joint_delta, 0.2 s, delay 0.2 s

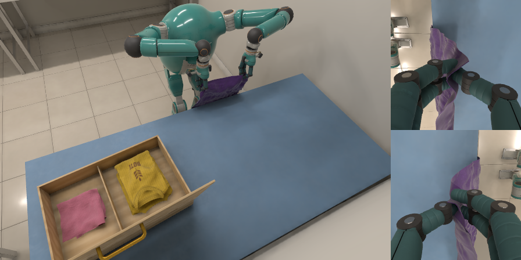R joints 134 69 -85 113 -72 85 72, 466 -130 188, 10 3 -99, -100 -1 -10, 0, tips 0 0 141, 12 2 143, -12 4 145. L joints 130 70 -81 113 107 -86 -108, 467 133 189, 11 -4 -99, 99 -1 11, 0, tips 0 3 142, 12 -4 143, -12 -5 144. Torso joints 386. Base. Camera 1208 -562 1030, -50 28 -82, 42 91 5

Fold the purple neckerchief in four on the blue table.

R500500500500500500499500t500520486i500484491m500482489 Lt500481487i500516491m500516491 B500500500
